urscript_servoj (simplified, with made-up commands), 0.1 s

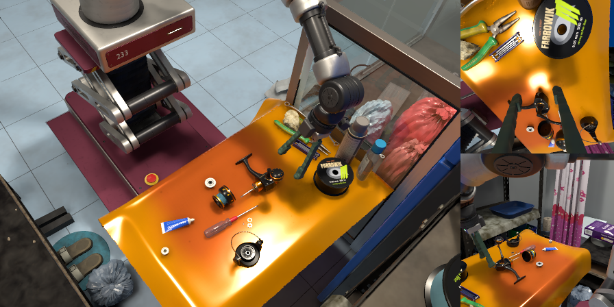R joints -48 86 -56 68 -124 -64 95, 594 174 80, -13 -23 -96, 97 -22 -8, 68. Torso joints 27. Camera 898 -342 909, -42 40 -82, 64 77 4
servoj([-0.8320, 1.5070, -0.9844, 1.1931, -2.1617, -1.1245, 1.6574])
rq_move(74)
set_torso([0.027])

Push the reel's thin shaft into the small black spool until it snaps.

servoj([-0.8619, 1.5743, -1.0484, 1.1369, -2.2022, -1.1662, 1.8463])
